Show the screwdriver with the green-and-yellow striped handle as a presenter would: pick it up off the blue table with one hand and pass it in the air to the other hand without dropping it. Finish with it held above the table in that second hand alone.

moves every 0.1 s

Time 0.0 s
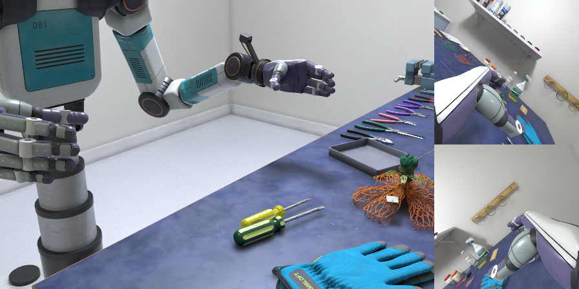C521 R455539371597513519520489403093t515490622i521603619m504605623r487605619l472601598e353585428 L541553481508510401401512494093t515510622i521397619m504395623r487394619l472399598e452583572

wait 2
Ri501500500r500493502l500498501
Ri502500500m501500500r500464501l501481507
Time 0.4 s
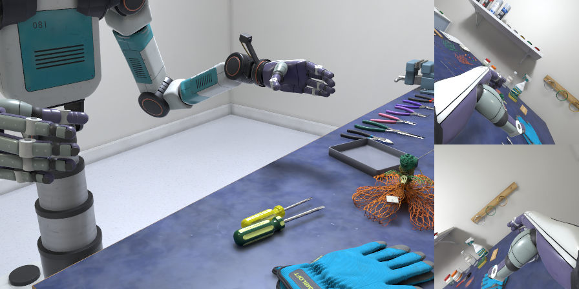C521 R455539371597513519520489403093t515490622i521603619m504605623r487604620l472601599e353585428 L541553481508510401401512494093t515510622i521397619m504395623r487394619l472399598e452583572

Rm502500500r501442485l504457503
Ri502500500m502500500r503438464l509439482
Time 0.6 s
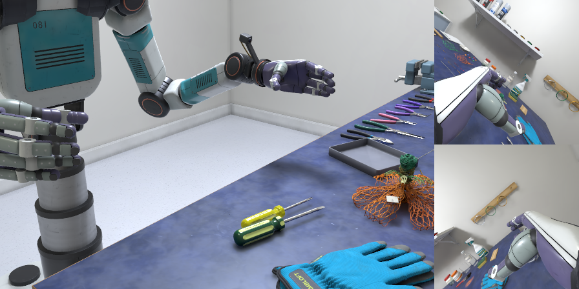C521 R455539371597513519520489403093t515490622i523603619m505605623r487572621l473583605e353585428 L541553481508510401401512494093t515510622i521397619m504395623r487394619l472399598e452583572

Rr504460461l509450468
Rr503482471l507473470
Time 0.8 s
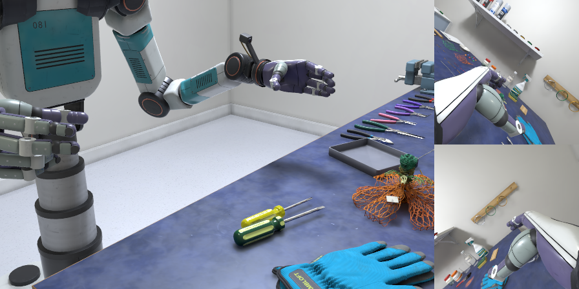C521 R455539371597513519520489403093t515490622i524603619m506605623r490536592l479541589e353585428 L541553481508510401401512494093t515510622i521397619m504395623r487394619l472399598e452583572

Rr501495487l503492483
Rr500498494
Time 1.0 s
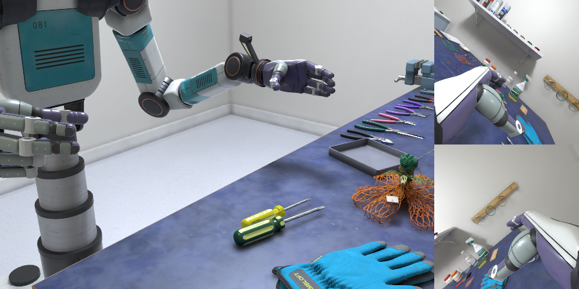C521 R455539371597513519520489403093t515490622i524603619m506605623r491532581l481533574e353585428 L541553481508510401401512494093t515510622i521397619m504395623r487394619l472399598e452583572

R505504506498499503500t500504500i500497501m500496500l501499497
R512510516496498507500t500507500i500494502m500493500r500500498
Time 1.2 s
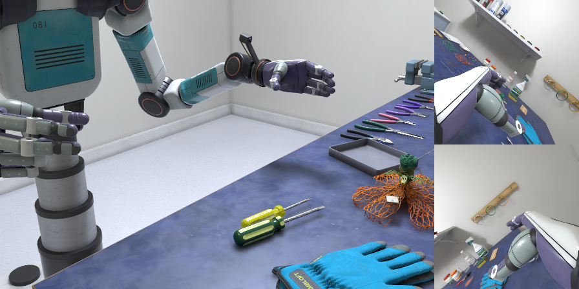C521 R456540371597515519521488403093t515491622i524603619m506604623r491531579l481532572e353585428 L541553481508510401401512494093t515510622i521397619m504395623r487394619l472399598e452583572

R520516525494498510500t500510500i500491503m500490500
R525522532492497513500t500511500i500492502m500489500
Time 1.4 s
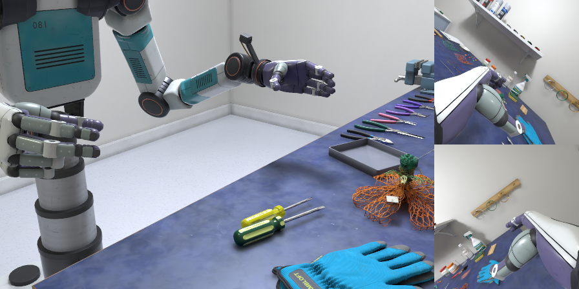C521 R460544377595523520524486404087t515497622i524598621m506599623r491531578l481532571e355586429 L541553481508511401401512494093t515510622i521397619m504395623r487394619l472399598e452583572

R527525534491496515500t500511500i500491502m500489500
R528525534490496515500t500512500i500491501m500489500
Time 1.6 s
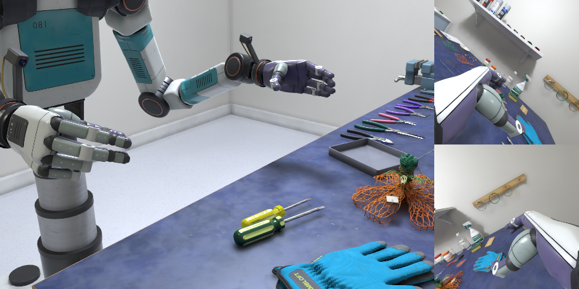C521 R466550384591535521528482406074t515503622i524593622m506592623r491531578l481532571e358587431 L541553481508511401401512494093t515510622i521397619m504395623r487394619l472399598e452583572

R529526534490496515500t500510500i500490501m500494500
R529528533491496516500m500495500
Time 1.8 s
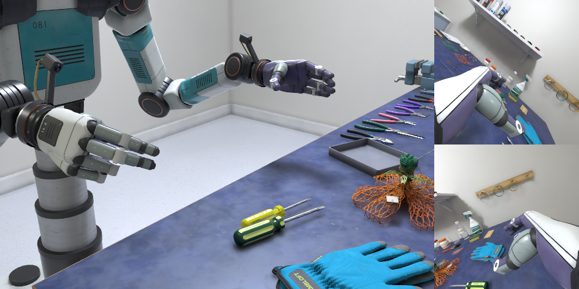C521 R473556392586547520533478408061t515510622i524586623m506586623r491531578l481532571e362588432 L541553481508511401401512494093t515510622i521397619m504395623r487394619l472399598e452583572

R528529531491496516500t500498500i500499500m500499500
R528530530491496515500t500504500i499496500m500494499r500499498l501500498
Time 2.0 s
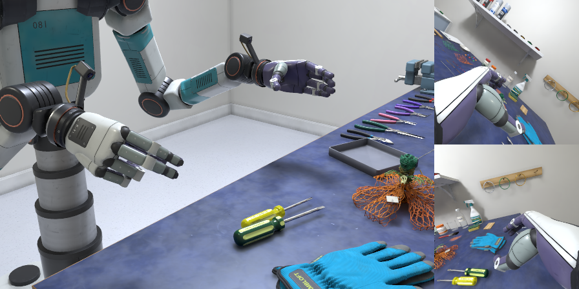C521 R479563399579558519539476411057t515512622i524584623m506585623r491531578l481532571e367589434 L541553481508511401401512494093t515510622i521397619m504395623r487394619l472399598e452583572

R529532528491496515500t500496500i500499500m500498500r500500499l501500500
R529534526491496515500t500500499i500498500
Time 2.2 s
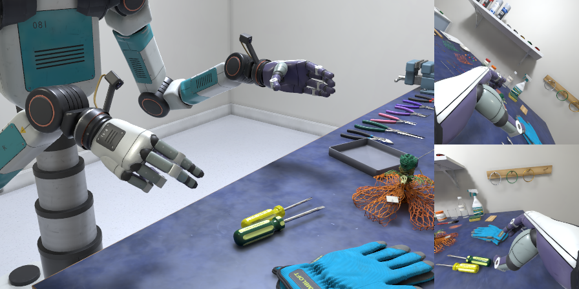C521 R485571405571568516544475414054t515513622i523582623m506582623r491531577l482532570e372590435 L541553481508511401401512494093t515510622i521397619m504395623r487394619l472399598e452583572

R525533520492497514500t500503499i500498500m500498500e520500502
R520529513493497511500t501515498i499493500m500492499r500499497l501500498e513496489
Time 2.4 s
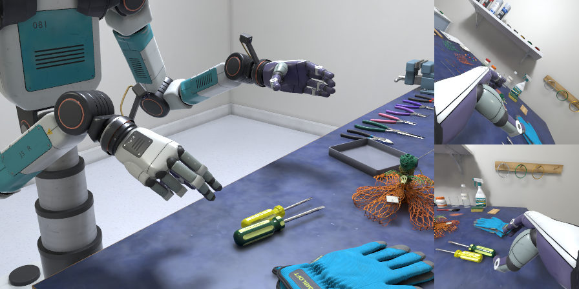C521 R490579410563576513549474417055t515512622i524582623m506582623r491531578l482532570e377590436 L541553481508510401401512494093t515510622i521397619m504395623r487394619l472399598e452583572

R513520507495498507500t500499500i500501500m501500500r500500501l500501500e506495485
R505509502498499503500t500499500i500501500m500501500r500500501
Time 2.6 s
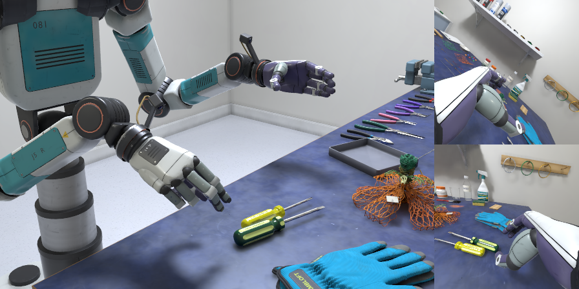C521 R494584411558580511552474419043t516520621i523578623m506577622r491531577l482532569e379589433 L541553481508511401401512494093t515510622i521397619m504395623r487394619l472399598e452583572

Rt499493501i501504500m500505501
Rl501500501
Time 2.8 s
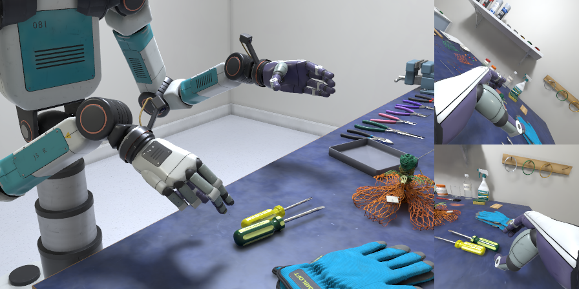C521 R494584411558581511552474419052t515514622i524581623m506581623r491531578l481533570e379589432 L541553481508510401401512494093t515510622i521397619m504395623r487394619l472399598e452583572

Ri500501500m501500500
R504505498t500503500i500497500m500495500
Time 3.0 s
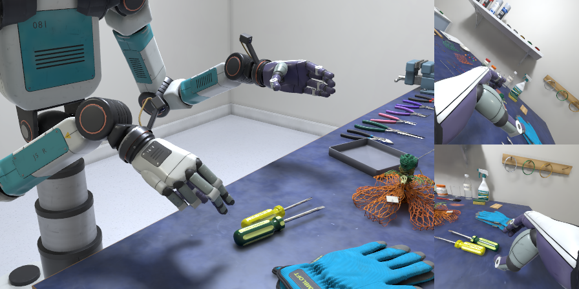C521 R494584411558581511552474419053t515513622i524582623m507581623r491531579l482532570e379589432 L541553481508510401401512494093t515510622i521397619m504395623r487394619l472399598e452583572

R512513496t500505500r500500499
R520521496i500497500e511499500
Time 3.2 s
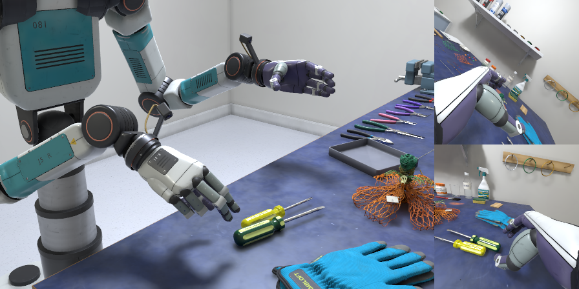C521 R497588410558581511552474419047t515516622i524579623m506577623r491531578l482532570e380589433 L541553481508511401401512494093t515510622i521397619m504395623r487394619l472399598e452583572

R524528497i500497500m500498500e512496492
R521526498i500497500e511497493
